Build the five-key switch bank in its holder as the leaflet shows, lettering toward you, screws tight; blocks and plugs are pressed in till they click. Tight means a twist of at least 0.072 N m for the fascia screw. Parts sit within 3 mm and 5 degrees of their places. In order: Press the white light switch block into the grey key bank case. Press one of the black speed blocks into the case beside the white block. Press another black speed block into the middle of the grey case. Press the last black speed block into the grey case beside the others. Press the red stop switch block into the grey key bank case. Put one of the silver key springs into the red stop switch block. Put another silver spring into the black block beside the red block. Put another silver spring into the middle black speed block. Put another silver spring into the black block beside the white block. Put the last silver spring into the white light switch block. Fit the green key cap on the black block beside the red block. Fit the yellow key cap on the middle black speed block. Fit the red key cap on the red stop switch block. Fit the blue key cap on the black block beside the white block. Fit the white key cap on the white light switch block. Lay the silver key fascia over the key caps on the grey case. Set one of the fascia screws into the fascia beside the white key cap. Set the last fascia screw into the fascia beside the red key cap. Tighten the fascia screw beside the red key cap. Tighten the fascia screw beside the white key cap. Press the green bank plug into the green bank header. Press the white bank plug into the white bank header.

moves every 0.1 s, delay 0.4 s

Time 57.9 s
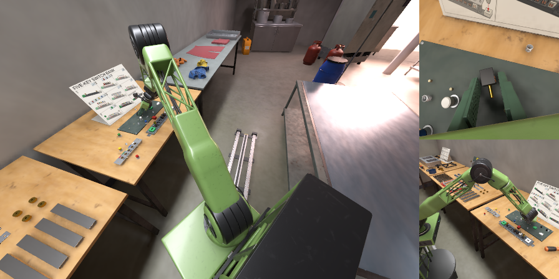C547 R360669470437577486479500598032e441539408

hold
hold
hold
hold
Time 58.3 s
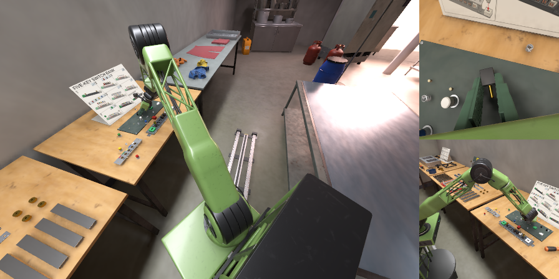C547 R360670470437577486479500598021e441539408

hold
R501498500
R503494499502498498500
R510490496505494493500
R519487492510489486500
R526487490514486482500
R528490489515484480500
R528494490515484479500
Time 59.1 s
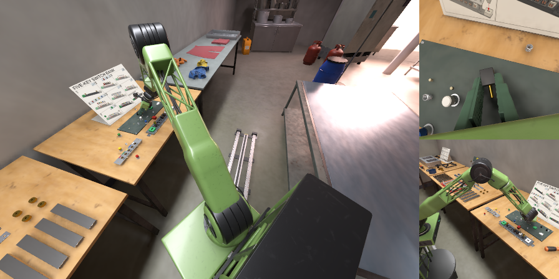C547 R361668470439578487477499597021e442536406

R528497490515484479500
R527497490515485481500
R525498491514485482500
R524498492513486482500
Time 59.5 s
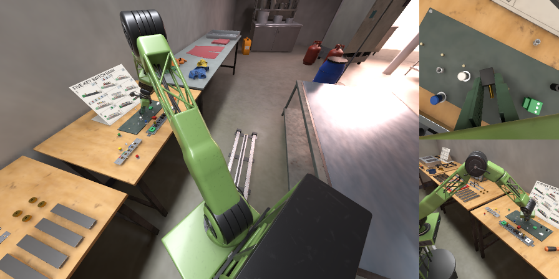C547 R371664466460591492459490591021e442528399

R522498493513487483500
R521499493513488484500
R521499492512488485500
R521500493511488485500
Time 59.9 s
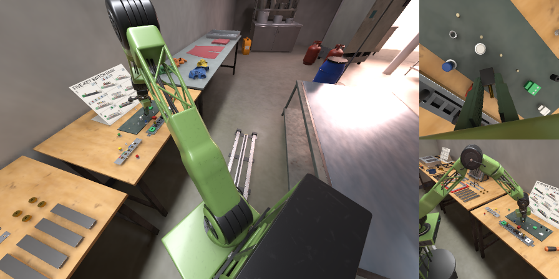C547 R383662462489599508434487574021e439519388

R521500493511488485500
R520500493512488485500
R520500493512489485500
R520501493512489485500
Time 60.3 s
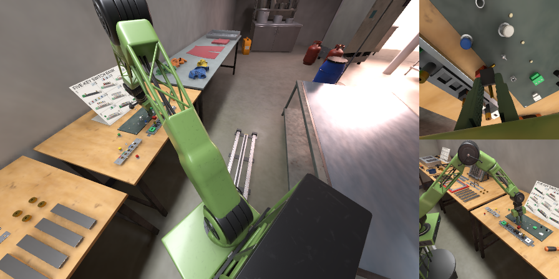C547 R392662459508596525419491558021e436515381

R520503493512488484500
R519504494511489485500
R513504495509492489500
R508503497506495494500
